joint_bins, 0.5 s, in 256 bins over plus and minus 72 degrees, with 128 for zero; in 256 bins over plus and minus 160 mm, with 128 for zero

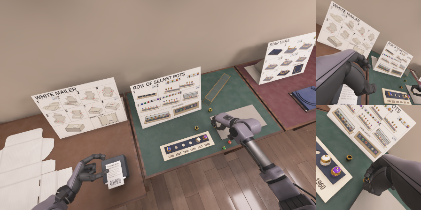R joints -10 36 94 46 -48 -17, 426 -450 59, 0 0 -100, 97 26 0, 13, tips 15 33 124, 22 62 125, 5 60 125, -12 42 56, -28 40 51. L joints -26 23 134 52 -51 51, 369 170 236, 8 -90 -43, -96 -19 22, 48, tips 15 -16 124, 23 -78 126, 5 -78 125, -11 -40 66, -27 -38 59. Torso joints 581. Base. Head -17 60. Camera 223 -20 877, 47 -15 -87, -30 -96 0

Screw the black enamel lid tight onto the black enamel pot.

137 101 132 101 114 130 0 128 128 128 128 128 128 128 128 128 128 128 128 128 128 128 128 128 128 128 128 128 127 128 128 128 128 128 128 128 128 128 128 128 128 128 128 128 128 128 128 128 128 128
